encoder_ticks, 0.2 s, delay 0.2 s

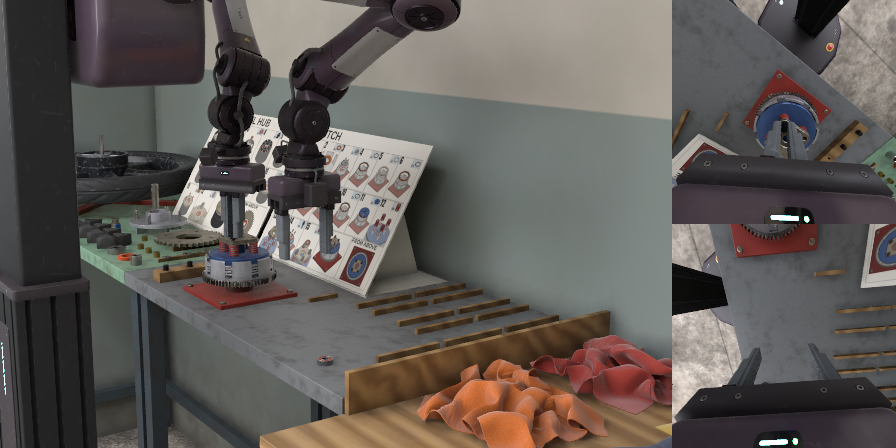R joints 82 36 -121 123 -62 -24 83, 288 -126 130, 0 0 -100, 100 0 0, 66. L joints 91 18 -132 123 -52 -20 -141, 267 85 125, 0 -1 -100, -52 86 0, 9. Torso joints 881. Base. Camera -521 -1466 508, 53 82 -21, 84 -54 0
2986,2453,670,3452,1342,1771,2995,66,3088,2249,542,3447,1456,1817,441,9,881,0,0,2048

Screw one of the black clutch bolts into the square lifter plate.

2986,2453,670,3452,1342,1771,2994,66,3090,2250,542,3449,1457,1817,432,24,881,0,0,2048
